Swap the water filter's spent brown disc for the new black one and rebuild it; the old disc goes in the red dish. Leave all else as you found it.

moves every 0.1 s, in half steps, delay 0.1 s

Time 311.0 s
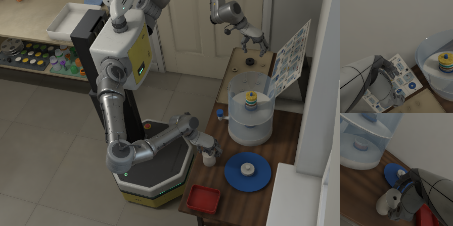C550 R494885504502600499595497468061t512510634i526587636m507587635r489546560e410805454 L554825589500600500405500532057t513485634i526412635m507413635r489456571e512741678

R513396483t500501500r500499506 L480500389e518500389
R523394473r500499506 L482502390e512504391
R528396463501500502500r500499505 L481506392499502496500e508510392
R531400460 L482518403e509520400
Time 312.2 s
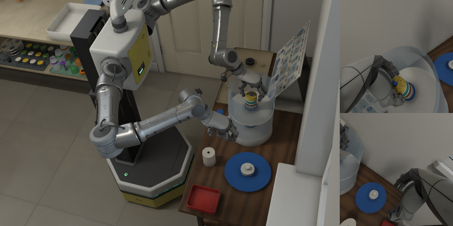C550 R509829483500600500595500468066t512510634i526592636m507591635r489544571e406781455 L547849548501600500405501533057t513485634i526412635m507413635r489456571e520756636

R503482497
hold
hold
L499498503
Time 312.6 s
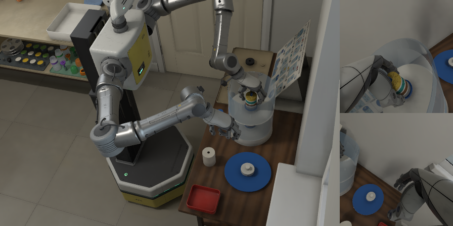C550 R511824481500600500595500468066t512510634i526592636m507591635r489544571e406780455 L547854548502600499405502533057t513485634i526412635m507413635r489456571e521760636

hold
hold
R499498503 L501498504
L502498506
hold
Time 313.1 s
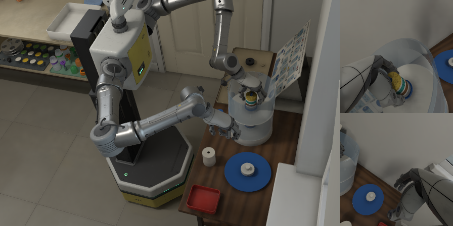C550 R511824481500600500595500468066t512510634i526592636m507591635r489544571e406780455 L547854548502600499406502533057t513485634i526412635m507413635r489456571e521760636

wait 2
Lt500497500i500503500m500503500
Lt501495500i500505500m500505500
Li500505500m500505500
Lt501496500i500505500m500505500
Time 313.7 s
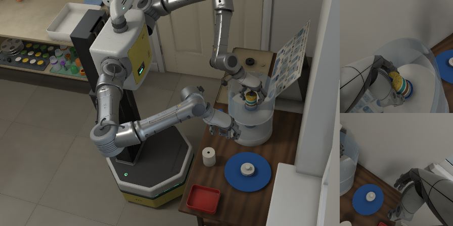C550 R511824481500600500595500468066t512510634i526592636m507591635r489544571e406780455 L547854548502600499406502533050t513483634i526416635m507416635r489456571e521760636

Lt501496500i500505500m500505500
Lt500501500i500505500m500505500
Li500502500m500505500
Lt500497500m500501500
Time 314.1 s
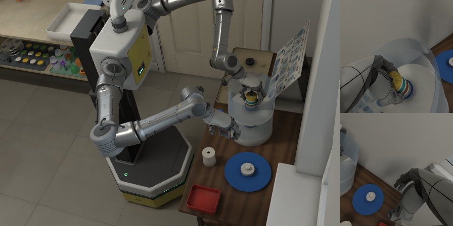C550 R511824481500600500595500468066t512510634i526592636m507591635r489544571e406780455 L547854548502600499406502533045t513481634i526420635m507421635r489456571e521760636

Lt501490499i499502499m500501499r500500498
Lt501485498i499505499m500502498r500500497
Lt501488498m500504498r500500497
Lt501489499i499507499m500506499r500500497
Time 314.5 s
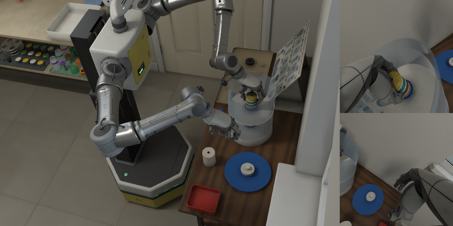C550 R511824481500600500595500468066t512510634i526592636m507591635r489544571e406780455 L547854548502600499406502533043t514480634i526420635m507421635r489456570e521760636

Lt500489499r500500497
Lt500489499m500505499r500500497
Lt500489498r500499497
L497494503t500489498r500499497
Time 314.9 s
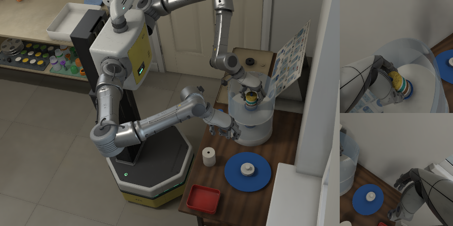C550 R511824481500600500595500468066t512510634i526592636m507591635r489544571e406780455 L547854548502600499406502533042t514480634i525421635m507422635r489456566e521760636

L497486503t500489498i500506499r500499497
L499476503t500489498r500499497
L499466503t500489498
L499462503t500489498r500499498
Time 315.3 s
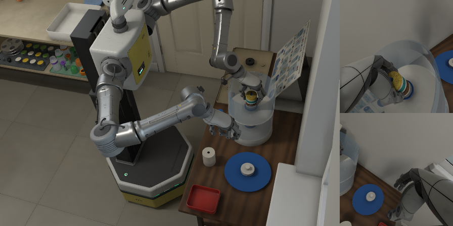C550 R511824481500600500595500468066t512510634i526592636m507591635r489544571e406780455 L547852548502600499406502533042t514480634i526421635m507422635r489455562e521759637

L499464503t500489498r500499499
L499472503t500489498e491482499
L499484503t500489498
L499492503t500489498
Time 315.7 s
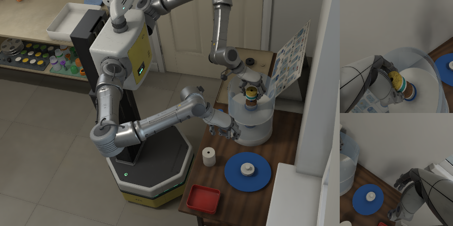C550 R511824481500600500595500468066t512510634i526592636m507591635r489544571e406780455 L547846548502600499406502533042t514480634i526421635m507422635r489454560e519755638

Lt500489498
Lt500489498
L499490503t500488498
L497472503t500488498
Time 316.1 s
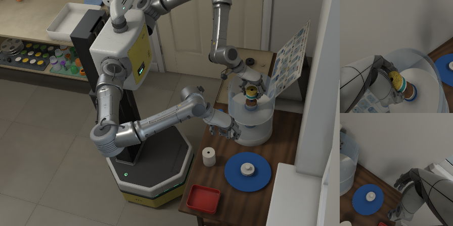C550 R511824481500600500595500468066t512510634i526592636m507591635r489544571e406780455 L547845548502600499406502533042t514480634i526421635m507422635r489454560e519754638

L498448507t500488498
L499424517t500489498
L502416537t500489498e480450540
L506430568t500489498e484456565
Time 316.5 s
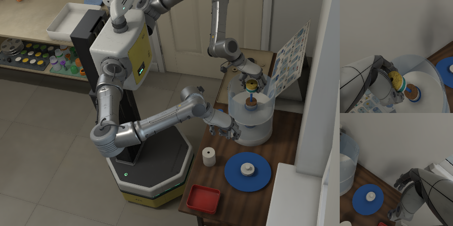C550 R511825481500600500595500468066t512510634i526592636m507591635r489544571e406780455 L547833550502600499405502533042t514480634i526421635m507422635r489454560e517749641

L510452594t500489498e491470585
L515478607t500489498e496488596
L515494613t500489498e497498598
L515502613t500489498e495506599
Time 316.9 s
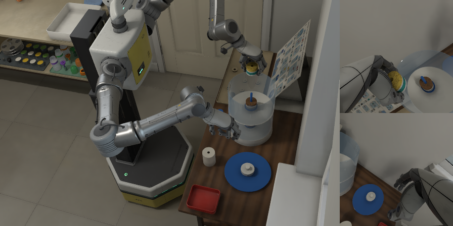C550 R511824482500600500595500468066t512510634i526592636m507591635r489544571e406780455 L550825569502600499406502533042t514480634i526421635m507422635r489454560e514741659

L512508612t500489498e493510599
L511516610t500489498e492518596
L511526610t500489498e491526592
L512536606t500489498e489534588
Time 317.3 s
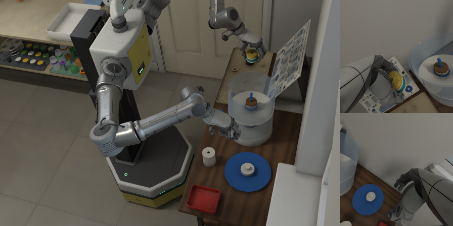C550 R511824481500600500595500468066t512510634i526592636m507591635r489544571e406780455 L553829594502600499406502533042t514480634i526421635m507422635r489454560e512744685

L513546601t500489499e489540582
L511554597t500489499e490544577
L511558595t500489498e488546571
L510560594t500488498e484548573
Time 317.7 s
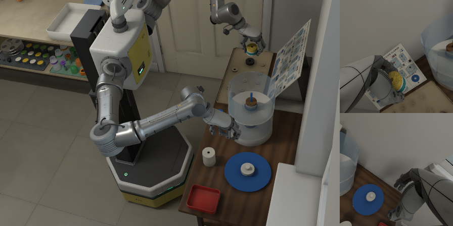C550 R511824481500600500595500468066t512510634i526592636m507591635r489544571e406780455 L556838611502600499406502533042t514480634i526421635m507422635r489454560e510751699

L510560594t500488498e480548568
L510560594t500489498e477552569
L510560594t500489498e474558568
L510560594t500489498e470554563
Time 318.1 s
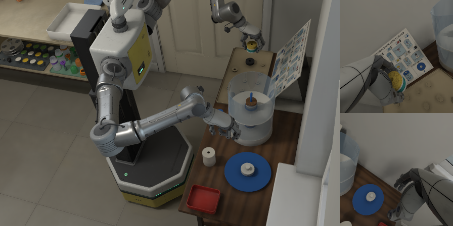C550 R511824482500600500595500468066t512510634i526592636m507591635r489544571e406780455 L558851630502600499406502533042t514480634i526421635m507422635r489454560e505761714

L510560594t500489498e469542553
L510562592499498498500t500489498e471536546
L510568585t500489498e474544542
L508578575t500489498e484552533
